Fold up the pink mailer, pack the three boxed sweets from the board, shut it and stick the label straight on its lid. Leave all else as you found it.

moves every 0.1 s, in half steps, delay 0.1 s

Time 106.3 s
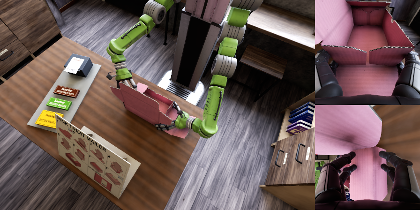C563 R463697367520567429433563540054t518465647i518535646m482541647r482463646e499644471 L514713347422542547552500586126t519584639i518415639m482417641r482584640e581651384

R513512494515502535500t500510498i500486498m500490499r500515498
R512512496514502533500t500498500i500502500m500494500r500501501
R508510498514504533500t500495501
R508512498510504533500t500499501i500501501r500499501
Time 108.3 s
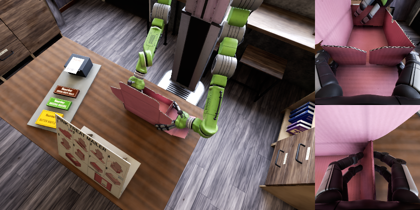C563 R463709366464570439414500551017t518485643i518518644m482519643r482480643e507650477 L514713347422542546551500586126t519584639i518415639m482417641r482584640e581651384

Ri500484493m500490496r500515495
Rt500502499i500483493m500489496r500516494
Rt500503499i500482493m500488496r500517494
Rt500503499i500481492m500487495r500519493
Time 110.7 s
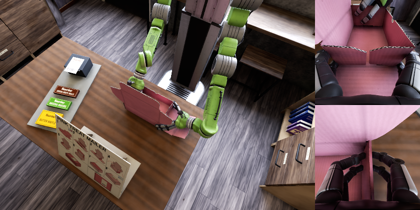C563 R463709366463570439414500551008t518490640i518514643m482515642r482483643e507650477 L514713347422542546551500586126t519584639i518415639m482417641r482584640e581651384

R503504501495498503500t500508496i500473486m500479491r500527487
R500506500487498506500t500504498i500479490m500485494r500521490e505524515 Le496496497
R500512500485498505500t500501499i500483492m500489496r500517493
R498520501t500499500i500486494m500493498r500514495
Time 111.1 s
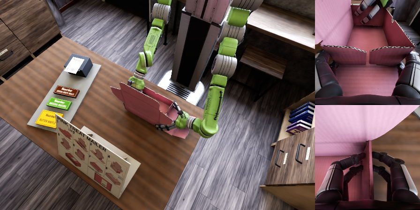C563 R463709366462567436414500551009t518490641i518514643m482515642r482483643e508652478 L514713347422542546551500586126t519584639i518415639m482417641r482584640e581651384

R498526501t500499501i500488495m500495499r500512497
R498532501t500498501i500490496m500496500r500509498
R498534501t500498501m500496499
Rt500498501i500491497m500496499r500508498
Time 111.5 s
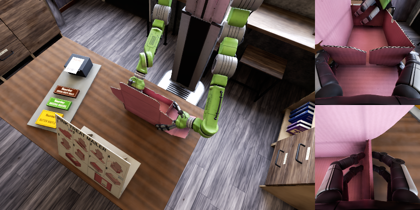C563 R463710365462564433414501550011t518488642i518515643m482516642r482483642e508653479 L514713347422542546551500586126t519583639i518415639m482417641r482583640e581651384

Rt500498501i500491497m500496499r500507499
Ri500491497m500497499
Rt500498500i500492497r500506499
hold
Ri500492498
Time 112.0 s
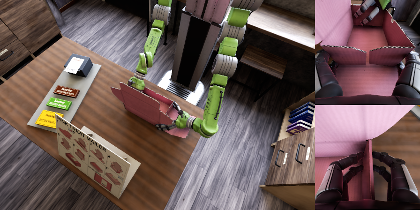C563 R463710365462565434414501551015t518485643i518516643m482517643r482483643e508653479 L514713347422542546550500586126t519583639i518415639m482417641r482583640e581651384

R497502499500500500500 L497500499500500500500
hold
Rm500497499
Ri500492497 L499500503
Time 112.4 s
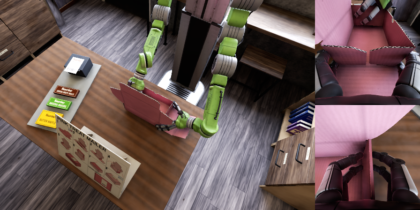C563 R463710365463566435414502551016t518484643i518516643m482517643r482482643e508653478 L514713347421542545550500587126t519584639i518415639m482418641r482584640e581651384

hold
hold
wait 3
R498520505 L501504506500504500500t499493503m500536509r500463510
R497534508497498504500 L501506511500506500500t499495503i500514506m500533509r500466510e496504496
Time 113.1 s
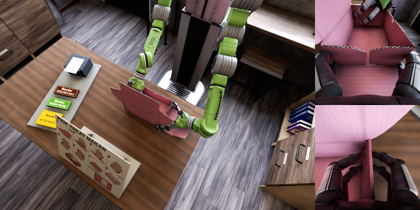C563 R463710365462565434414501551016t518484643i518516643m482517643r482482643e508653478 L514713347421542545550500587126t519584639i518415639m482418641r482584640e581651384

R498536510 Li500513506m500531509r500468509e497508495
Rr500506499 Lt500497501m500531509r500470509
Lm500530510r500471509
Li500513507r500472509
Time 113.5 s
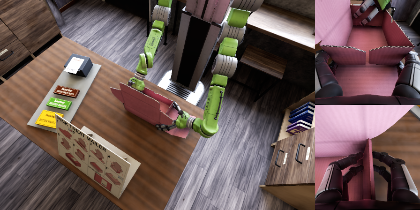C563 R463710365462565434414501551015t518484643i518516643m482517643r482483643e508654478 L514713347421542546550500586126t518583639i518414638m482416640r482583641e581652384

Lm500529510
Lr500473509
R497532508
hold
Lm500528509
R497536508 Lt500498501
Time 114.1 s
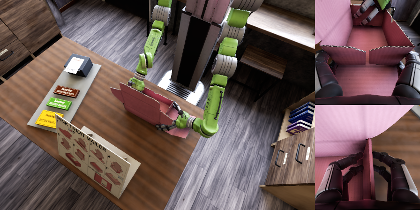C563 R463711365462566435414500551015t518484643i518516643m482517643r482483643e508654478 L514713347421542545550500587126t519583639i518413638m482416640r482583641e581652384

R497538508
Lr500474508
hold
R496538509
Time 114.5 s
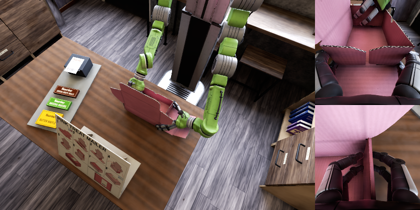C563 R463711365462566435414500551016t518484643i518516643m482517643r482484643e508654477 L514713347421542545550500586126t519583639i518413638m482416640r482583641e581652384

hold
hold
hold
hold
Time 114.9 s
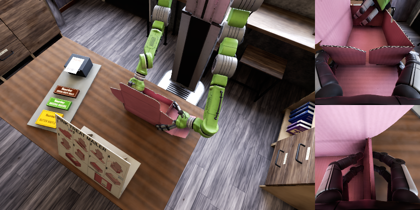C563 R463711365462566436414500551015t518484643i518516643m482517643r482484643e507654477 L514713347421542545550500587126t519583639i518413638m482416640r482583641e581652384

hold
hold
R497542508
R497546508
Lr500475508
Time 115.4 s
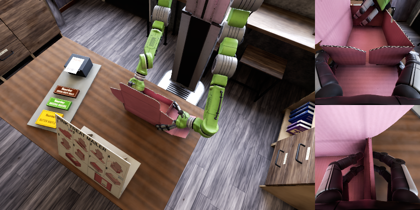C563 R463711365462566436414500551016t518484643i518516643m482517643r482485643e507654477 L514713347421542545550500587126t519583639i518413638m482416640r482583641e581652384

R496546509
hold
hold
hold
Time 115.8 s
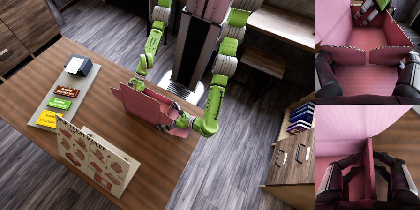C563 R463711365461567437414499552016t518484643i518516643m482517643r482486643e507654477 L514713347421542545550500587126t519583639i518413638m482416640r482583641e581652384

hold
hold
hold
R496546509t500499500i500493498m500499500r500502499
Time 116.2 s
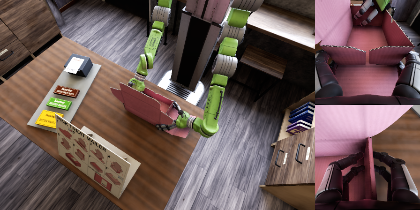C563 R463712365461567437415499552016t518484643i518516643m482517643r482486643e507654476 L514713347421542545550500587126t519584639i518413638m482416640r482583641e581652384

R496550509t500498501i500495499m500500501r500500499
Rt500498501i500496499m500501500r500499500
Rt500498501i500496499m500501500r500498501
Rt500501501i500492499m500497500r500501501
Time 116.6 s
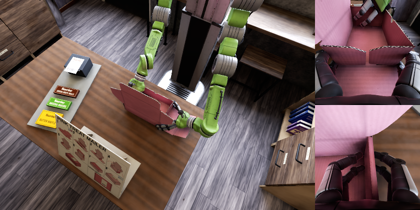C563 R463712365461567437415500552019t518482643i518517644m482519643r482485642e507654476 L514713347421542545550500587126t519584639i518413638m482416640r482583641e581652384

Rt500506500i500489498m500494499r500505500
R494544510m500494499
hold
hold
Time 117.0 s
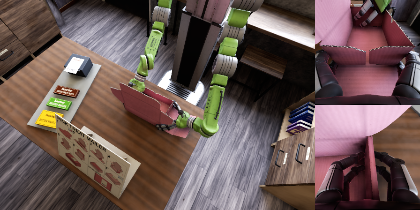C563 R463712365460567437415499553013t518487644i518517645m482518644r482487643e507654476 L514713347421542545550500587126t519584639i518413638m482416640r482583641e581652385

Rt500499500
Rt500499500 Lr500476508
Rm500496499
hold
Rr500502499
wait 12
Lr501476508
Lr501476508
Lr501476508
Lr501476508
Lr501476508
Lr501476508
Lr501476508
Lr501476508
Lt499497502r501476508
Lr501476508
Lr501476508
Li501514506r501476508
Lr501476508
hold
hold
hold
hold
hold
hold
hold
hold
hold
hold
hold
Lr500477508
hold
hold
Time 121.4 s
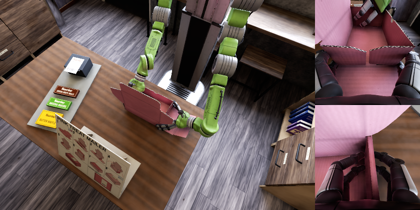C563 R463712365460567437415499553013t518487644i518516645m482518644r482487643e507654476 L514713347421542545550500587126t518584639i518415638m482417641r482584640e581652385

hold
hold
hold
hold
hold
Lt500497501
hold
Li500512506
Lt500497502
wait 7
R496538509
R496534509t500508496i500479491m500484494r500514494
R496532509t500519490i500465480m500469484r500528484
Rt500522487i500459473m500464478r500535477
Rm500465478
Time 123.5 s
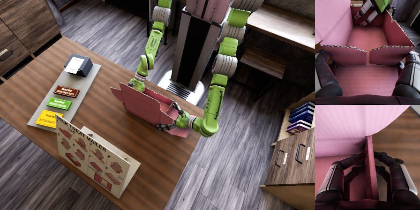C563 R463712365459567438416498553007t518491642i518514644m482515643r482489643e507654476 L514713347421542545550500587126t519585639i518415638m482417641r482584640e581652385

Rr500529480
Rt500516490r500526482
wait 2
R500538509t500511494i500468481m500472485r500520488
R499544507t500508496i500473485m500478489r500514492
